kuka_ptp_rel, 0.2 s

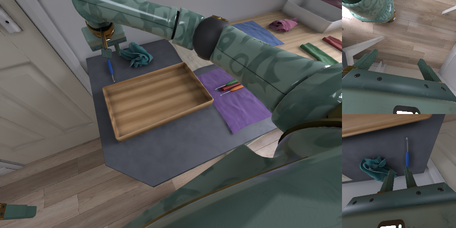R joints 93 14 -68 72 88 -112 91, 692 -87 100, 40 -4 -92, 6 100 -2, 28. L joints 84 80 -71 144 127 -115 92, 335 300 64, -7 0 -100, 17 99 -1, 110. Torso joints 191. Base. Head -31 59. Camera 193 -35 426, 43 -27 -86, -52 -85 0

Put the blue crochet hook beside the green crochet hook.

R: PTP_REL {A1 0.36, A2 -5.49, A3 -0.60, A4 -9.02, A5 -4.29, A6 3.71, A7 -0.59}
R: GRIP(28.8)
